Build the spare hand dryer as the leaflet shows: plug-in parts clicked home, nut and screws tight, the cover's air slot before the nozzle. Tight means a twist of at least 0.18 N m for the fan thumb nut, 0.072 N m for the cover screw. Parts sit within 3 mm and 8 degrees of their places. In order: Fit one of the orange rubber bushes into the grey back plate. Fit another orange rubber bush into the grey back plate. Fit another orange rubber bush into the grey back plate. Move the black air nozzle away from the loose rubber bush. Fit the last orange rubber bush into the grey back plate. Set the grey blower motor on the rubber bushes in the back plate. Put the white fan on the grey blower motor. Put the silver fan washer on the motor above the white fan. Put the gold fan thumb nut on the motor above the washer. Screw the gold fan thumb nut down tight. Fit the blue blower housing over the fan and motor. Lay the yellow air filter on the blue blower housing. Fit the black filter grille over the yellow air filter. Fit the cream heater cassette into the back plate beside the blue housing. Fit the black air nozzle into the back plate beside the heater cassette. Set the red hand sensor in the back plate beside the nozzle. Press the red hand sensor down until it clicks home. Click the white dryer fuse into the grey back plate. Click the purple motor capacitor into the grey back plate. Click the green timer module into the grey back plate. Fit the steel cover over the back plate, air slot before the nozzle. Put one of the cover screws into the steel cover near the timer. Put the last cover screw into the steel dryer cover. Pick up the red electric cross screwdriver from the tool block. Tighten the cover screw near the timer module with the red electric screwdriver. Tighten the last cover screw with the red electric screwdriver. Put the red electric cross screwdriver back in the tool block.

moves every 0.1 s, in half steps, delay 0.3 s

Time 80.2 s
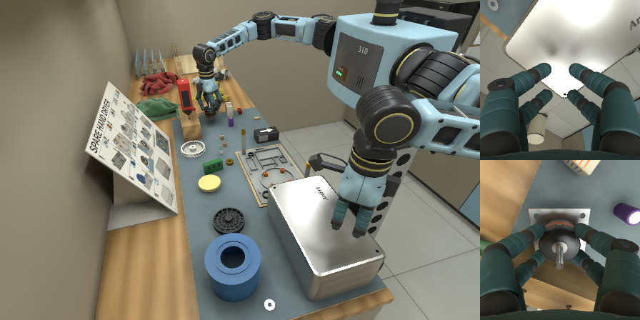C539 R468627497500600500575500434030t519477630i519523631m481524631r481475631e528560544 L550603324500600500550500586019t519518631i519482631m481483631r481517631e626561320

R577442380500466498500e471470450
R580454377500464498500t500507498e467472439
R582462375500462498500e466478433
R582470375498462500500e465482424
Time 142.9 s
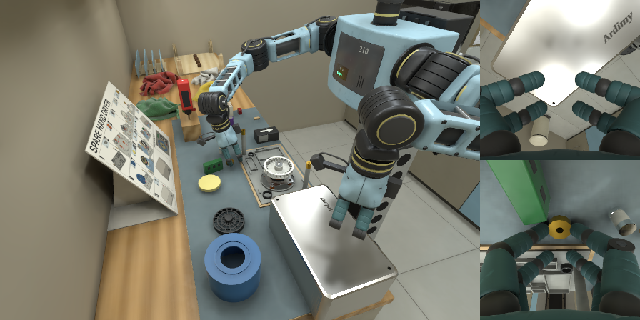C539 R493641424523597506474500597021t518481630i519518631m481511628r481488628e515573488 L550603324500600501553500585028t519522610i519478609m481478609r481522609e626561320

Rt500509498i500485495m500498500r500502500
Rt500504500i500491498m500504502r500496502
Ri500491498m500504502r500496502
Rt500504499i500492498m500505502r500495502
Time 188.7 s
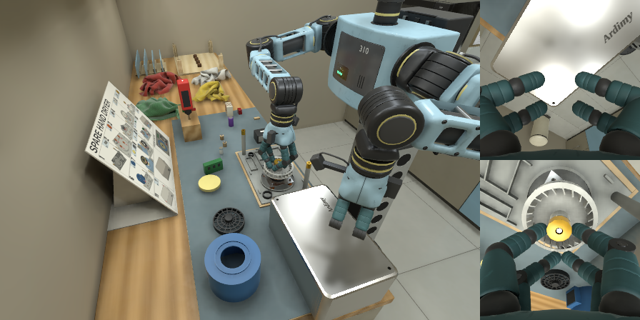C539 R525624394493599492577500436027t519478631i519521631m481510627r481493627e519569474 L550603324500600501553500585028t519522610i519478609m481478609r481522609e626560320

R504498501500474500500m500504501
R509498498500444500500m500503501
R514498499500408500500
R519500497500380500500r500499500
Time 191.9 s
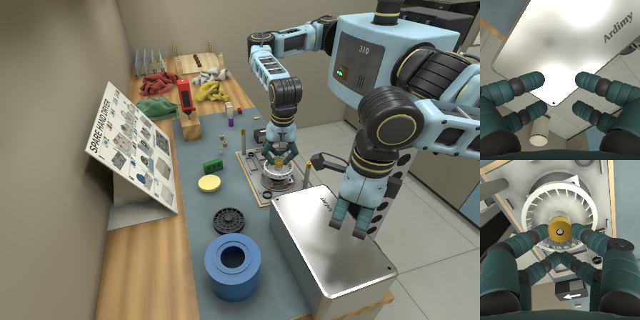C539 R528624402500599510400500508019t518483630i519518630m481506626r481496626e519565472 L550603324500600501553500585028t519522610i519478609m481478609r481522609e626560320

R516500493498618500500i500470485m500485491
R516498491500624500500t500519492m500485492
R512498488500626500500i500471486m500486492r500514492
R511498486500626500500
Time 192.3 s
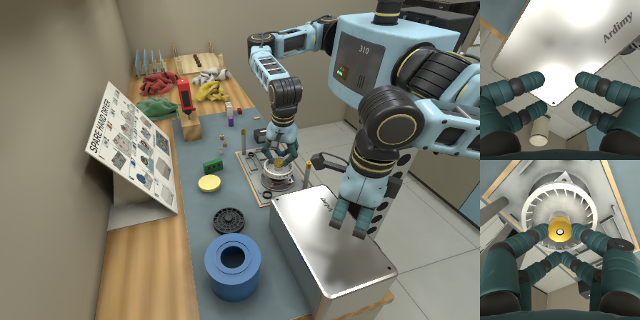C539 R530625401504600509414499550019t519482630i519518630m481506626r481496626e519566473 L550603324500600500553500585028t519522610i519478609m481478609r481522609e626560320

R508498487498612500500t500518492i500472486r500513492e500514502
R506498489498592500500
R503498494500560500500
R502498498500532500500
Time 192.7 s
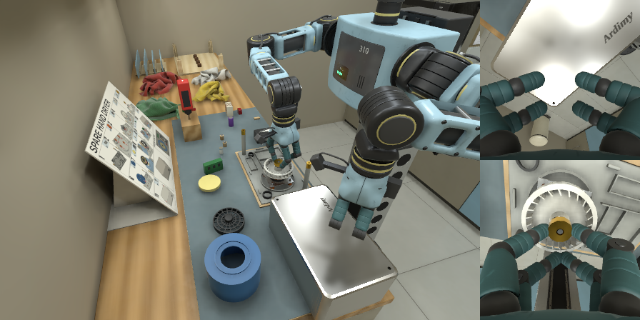C539 R532625399508600505458499591020t519483630i519518631m481506626r481496626e519567473 L550603324500600501553500585028t519522610i519478609m481478609r481522609e626560320

R502498500
hold
hold
hold
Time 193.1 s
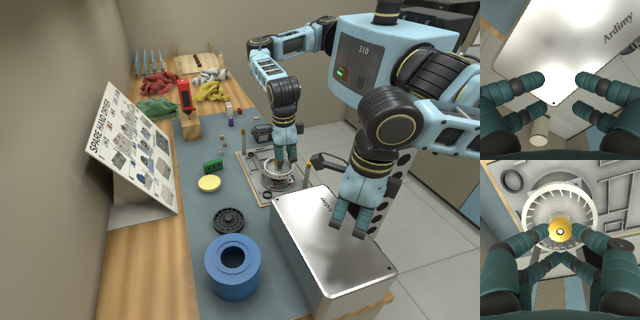C539 R532625397510600501500499600020t519483630i519518631m481506626r481496626e519568474 L550603324500600501553500585028t519522610i519478609m481478609r481522609e626560320

R502498500500514502500
R500498498500530502500
R501498496500544500500
R501498494498546500500
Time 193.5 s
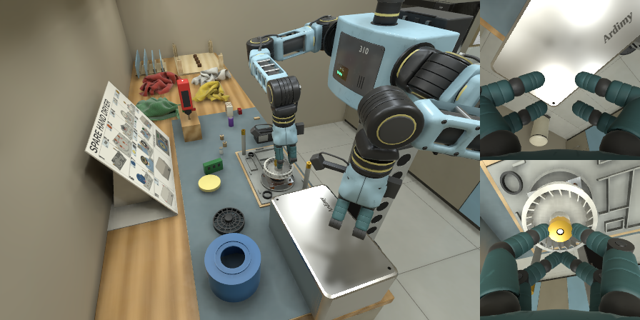C539 R532625397510600501500499600020t519483630i519518631m481506626r481496626e519568474 L550603324500600500553500585028t519522610i519478609m481478609r481522609e626560320

R501498496498534500500
hold
hold
hold
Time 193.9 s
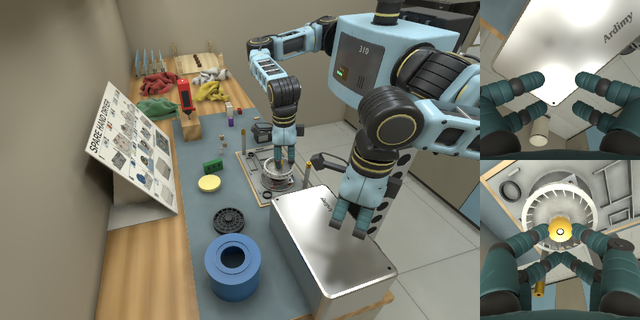C539 R532625397510600499519499598020t519483630i519518631m481506626r481496626e519568474 L550603324500600501553500585028t519522610i519478609m481478609r481522609e626560320

hold
hold
R500498500500516500500
R500498498500532500500
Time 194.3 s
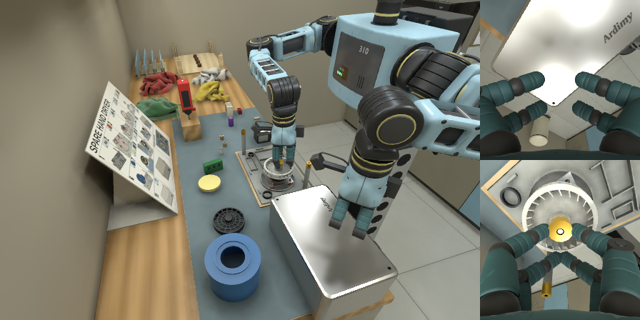C539 R532625396509600498527500596020t519483630i519518631m481506626r481496626e519569474 L550603324500600500553500585028t519522610i519478609m481478609r481522609e626560320

R499498496500544502500
R499498496500546502500t500518493i501471486
R498498498500534502500
hold
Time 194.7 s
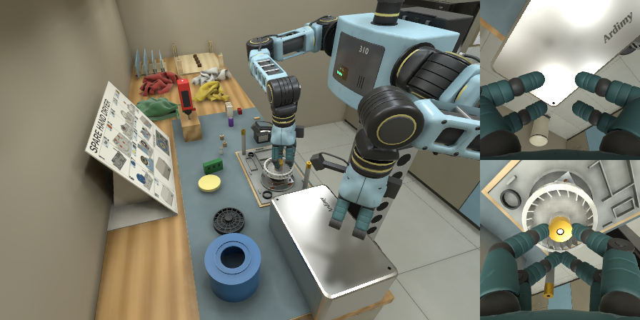C539 R532625396509600497537500593020t519483630i519518631m481506626r481496626e519569474 L550603324500600501553500585028t519522610i519478609m481478609r481522609e626560320

hold
hold
Ri501472486m500487493r500513493
hold
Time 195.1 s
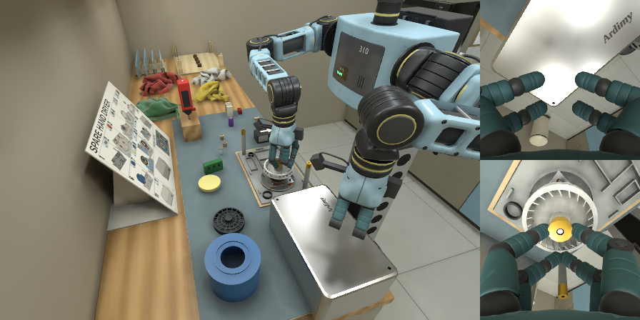C539 R531625395508600495552500585020t519483630i519518631m481506626r481496626e519568474 L550603324500600500553500585028t519522610i519478609m481478609r481522609e626560320

R502498500498508500500
R500498498498524500500t500517493i501472487
R498498498500538500500
R496498497500546500500i501472487r500512493
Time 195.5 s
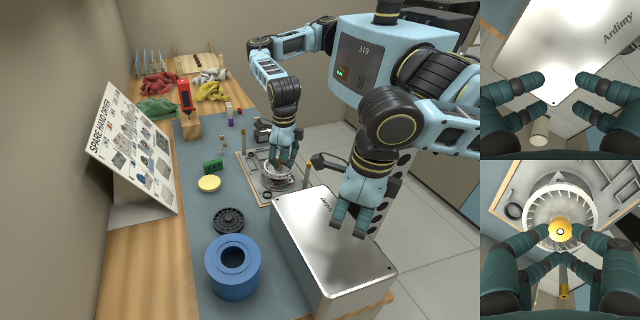C539 R531625395508600495553500585020t519483630i519518631m481506626r481495626e519568474 L550603324500600501553500585028t519522610i519478609m481478609r481522609e626560320

R498498498500540500500i501472487
Ri501472486
Ri501472486
R502498500500504500500i501472486
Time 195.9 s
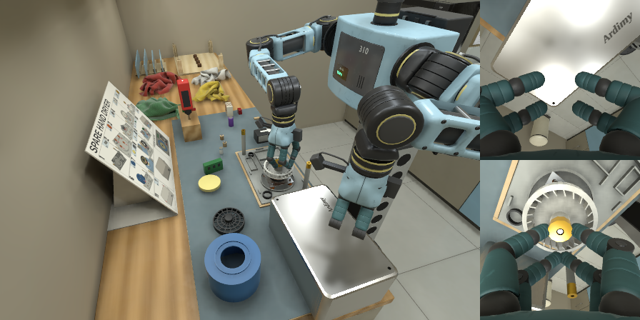C539 R531625394507600494566500575020t518482630i519518631m481506626r481495626e519569474 L550603324500600500553500585028t519522610i519478609m481478609r481522609e626560320

Ri501472486
Ri501472486
Ri501472486
R502498500500508502500i501472486
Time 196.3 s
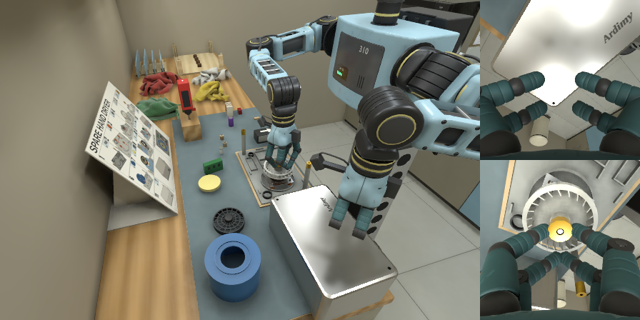C539 R530625394507600493574500567020t518482630i519518631m481506626r481495626e519569474 L550603324500600501553500585028t519522610i519478609m481478609r481522609e626560320

R500498500498522502500i501472486
R498498500498536502500i501472486
R496498497498546500500i501472486
R496498499500542500500i501472486
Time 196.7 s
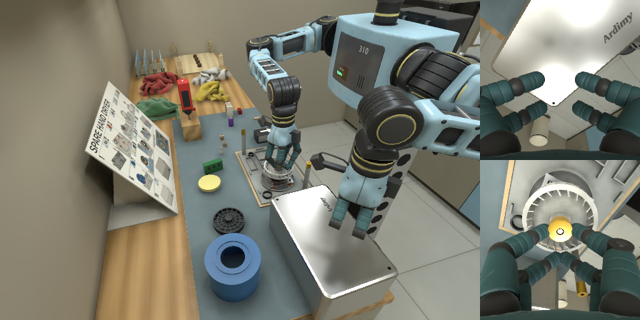C539 R530625394506600493575500566020t518482630i519518631m481506626r481495626e519569474 L550603324500600500553500585028t519522610i519478609m481478609r481522609e626560320

R498498500500528500500i502472486
Ri502472486
Ri502472486
Ri502472486r500513493
